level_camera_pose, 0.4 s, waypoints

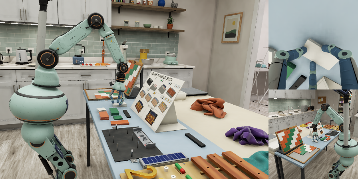R -113 399 1395, -14 99 -5, 94 14 31, 45, tips 0 -26 147, 29 15 148, -29 15 148. Base. Camera 1232, 1 21 98, 100 -3 0
R472600599486599495594514531045t500500500i500500500m500500500 B500500500

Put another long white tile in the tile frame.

R472600599486599495594515531027t500504498i489495496m512495496
